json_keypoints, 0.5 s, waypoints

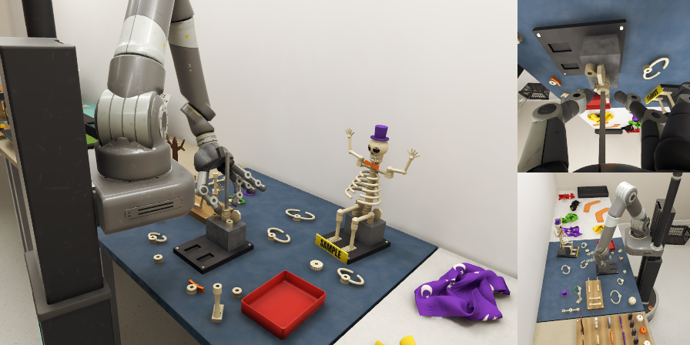R 346 117 143, 5 -52 -85, 100 6 2, 36, tips 0 -31 175, 30 124 158, 0 29 178, -30 121 161. Base. Camera -166 -755 636, 54 76 -37, 82 -57 5
{"arm": {"points": [340.6, 179.5, 244.6, 318.3, 115.0, 141.9, 374.6, 118.1, 143.2], "thumb": [0.0, -30.7, 175.5], "index": [30.3, 123.7, 157.9], "middle": [0.0, 28.9, 177.9], "ring": [-30.3, 120.6, 160.7]}, "base": [0.0, 0.0, 0.000]}

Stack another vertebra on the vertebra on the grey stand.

{"arm": {"points": [322.3, 210.9, 375.5, 307.7, 144.9, 272.5, 363.2, 153.0, 274.7], "thumb": [0.0, -30.9, 175.4], "index": [30.3, 124.4, 157.7], "middle": [0.0, 29.1, 177.8], "ring": [-30.3, 124.4, 157.2]}}
